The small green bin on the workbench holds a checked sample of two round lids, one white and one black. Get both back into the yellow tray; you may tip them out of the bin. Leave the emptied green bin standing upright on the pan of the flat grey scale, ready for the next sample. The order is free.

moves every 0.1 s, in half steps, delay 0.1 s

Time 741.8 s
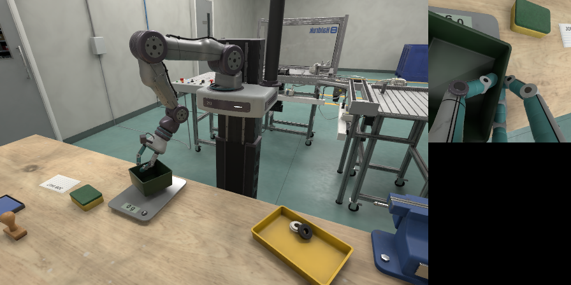C526 R435607418446574460444504582000t500490621i501501621m495503619e452511431

R502518500
R502510500500500498500
R502506500
R500502500
hold
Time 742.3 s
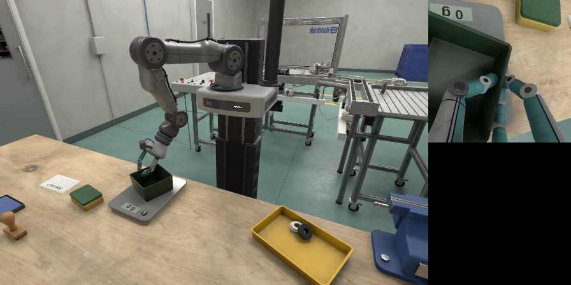C526 R436612418448575460445505583000t500490621i501501621m495503619e452515430

hold
R500500502t500511494i485491488m513492491
R498500504t500501500i499500500m501500500
R498502504500502500500t500498500i502501500m498501500
R498500504t500496500i503502500m497502500
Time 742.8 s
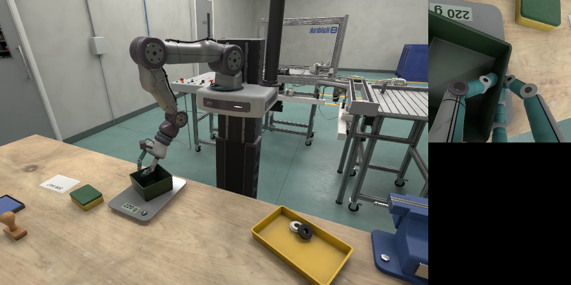C526 R436612418447575461445505583000t500490621i502501621m494504620e452515430

R498498502t500489500i515509500m491505500
R498492502t500477501i523513501m484509502
R500482502t500481502i521512502m484509503
R500470504t500491501m488507502
R500450504i507504501
